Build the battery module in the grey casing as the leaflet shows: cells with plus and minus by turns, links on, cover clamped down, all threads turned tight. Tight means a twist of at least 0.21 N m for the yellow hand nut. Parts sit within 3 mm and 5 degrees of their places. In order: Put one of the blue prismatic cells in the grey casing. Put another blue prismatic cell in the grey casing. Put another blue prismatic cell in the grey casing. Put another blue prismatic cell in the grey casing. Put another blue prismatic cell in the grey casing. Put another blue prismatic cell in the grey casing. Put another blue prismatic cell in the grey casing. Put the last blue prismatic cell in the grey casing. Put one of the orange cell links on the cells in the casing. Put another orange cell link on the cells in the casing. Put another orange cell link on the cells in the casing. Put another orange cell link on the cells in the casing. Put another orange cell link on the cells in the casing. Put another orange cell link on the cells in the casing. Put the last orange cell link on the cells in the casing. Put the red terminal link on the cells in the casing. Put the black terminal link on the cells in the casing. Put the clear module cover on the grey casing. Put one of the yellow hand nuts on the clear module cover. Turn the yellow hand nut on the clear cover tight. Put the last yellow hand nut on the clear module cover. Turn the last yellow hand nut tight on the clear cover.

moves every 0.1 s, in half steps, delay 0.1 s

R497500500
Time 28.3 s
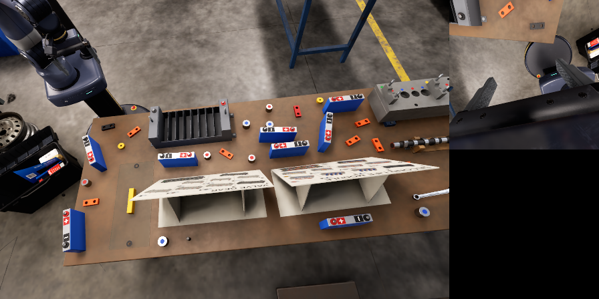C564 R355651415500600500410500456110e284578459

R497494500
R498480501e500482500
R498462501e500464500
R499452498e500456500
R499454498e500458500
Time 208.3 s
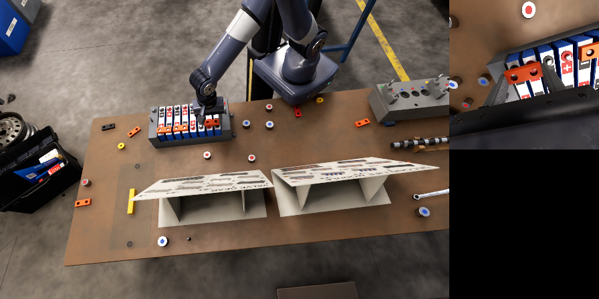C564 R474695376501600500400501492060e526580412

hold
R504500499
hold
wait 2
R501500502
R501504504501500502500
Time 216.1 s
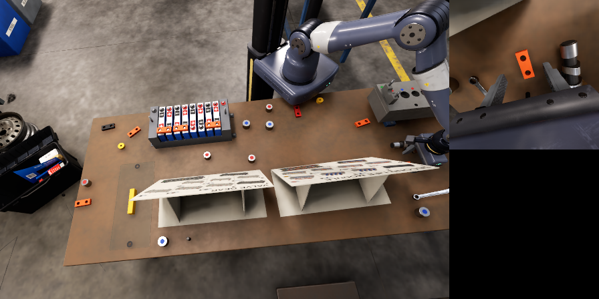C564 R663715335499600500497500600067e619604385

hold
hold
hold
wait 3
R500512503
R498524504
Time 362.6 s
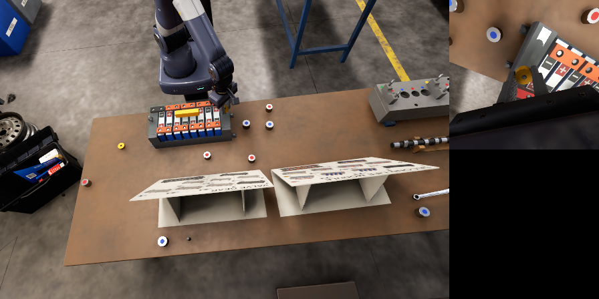C564 R487695391500600501426500433027e454570433

R499500498499610498500
R499500498497608500500
R499500498497610500500
R499500498499610498500
R499500498499610498500
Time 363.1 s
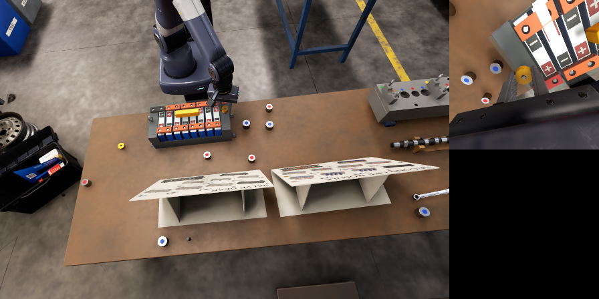C564 R487695391500600500402500520027e454570433

R499500498499608498500
R499500498499608498500
R499500498499608498500
R499500498499608498500
R497500500500610500500
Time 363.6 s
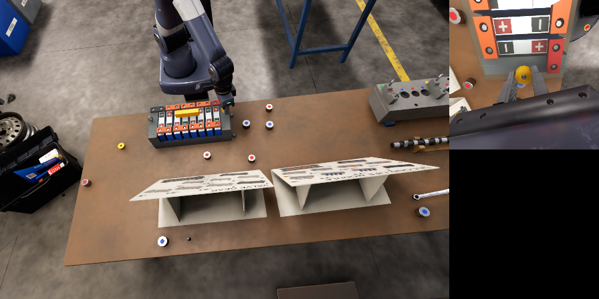C564 R487695391500600500467500595027e454570433

R497500500500610500500
R497500500498602501500
R497500500498562501500
R497500500500522500500
hold
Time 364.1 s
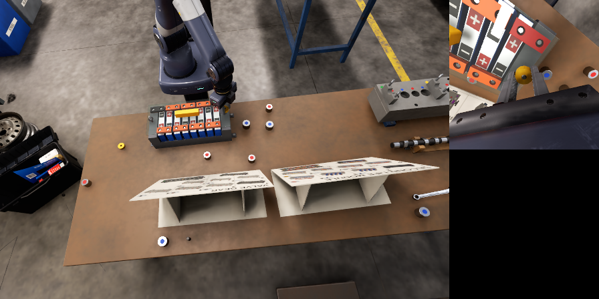C564 R487695391500600500562500579027e454570433

hold
R497500500498454501510
R497500500498408501509
R497500500500390500500
R498498501500392500500
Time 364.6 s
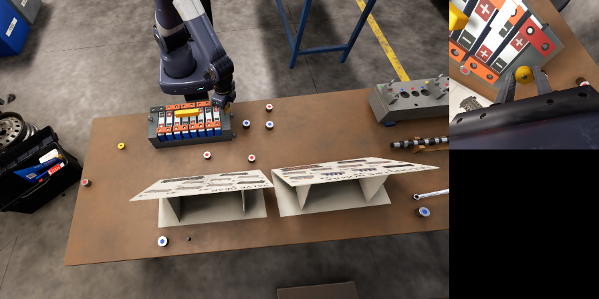C564 R487695391500600500533500594036e454570433

R498498501500392500500
R498500501500392500500
R498500501500392500500
R498498501500392500500
R498498501500392500500
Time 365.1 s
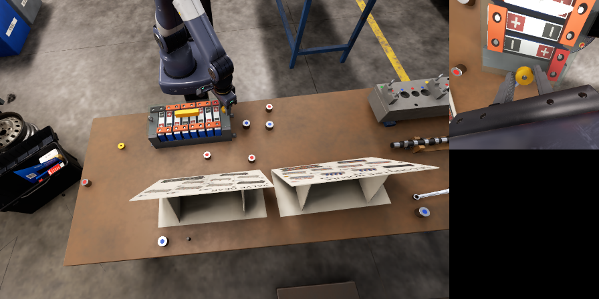C564 R487696391500600500436500577036e454570433

R499500498500392500500
R499500498500390500500
R498498501500392500500
R498498501500392500500
R498500501500394500500
